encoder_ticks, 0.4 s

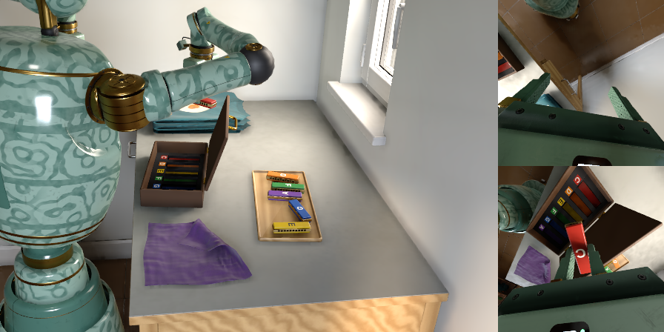R joints 109 31 -90 101 -117 114 -62, 478 -116 1033, -2 1 -100, 100 6 -2, 26. L joints -14 119 25 124 138 -90 69, 391 339 1033, 0 0 -100, 0 100 0, 110. Torso joints 289. Base. Camera -700 -1081 1617, 74 49 -47, 57 -82 4
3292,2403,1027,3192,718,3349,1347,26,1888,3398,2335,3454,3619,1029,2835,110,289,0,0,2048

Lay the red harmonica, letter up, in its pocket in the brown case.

3197,2260,970,3084,682,3220,1215,0,1889,3397,2335,3454,3619,1029,2835,110,289,0,0,2048
